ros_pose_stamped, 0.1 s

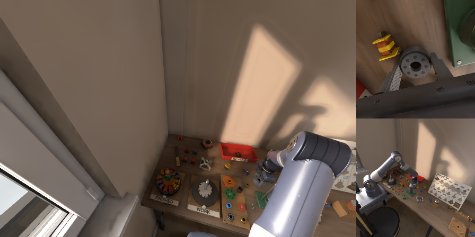R 531 -187 22, 0 0 -100, -100 -7 0, 57. Base. Camera 25 179 764, 77 24 -59, 30 -95 0
pose: {position: {x: 0.5313, y: -0.1871, z: 0.0225}, orientation: {x: -0.731, y: 0.683, z: 0.000, w: 0.002}}
gripper: {position: 0.0565}
base: {forward: 0.0000, left: 0.0000, turn_left: 0.000}

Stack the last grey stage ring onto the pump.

pose: {position: {x: 0.5319, y: -0.1863, z: 0.0347}, orientation: {x: -0.731, y: 0.682, z: 0.000, w: 0.002}}
gripper: {position: 0.0466}
base: {forward: 0.0001, left: 0.0001, turn_left: 0.000}
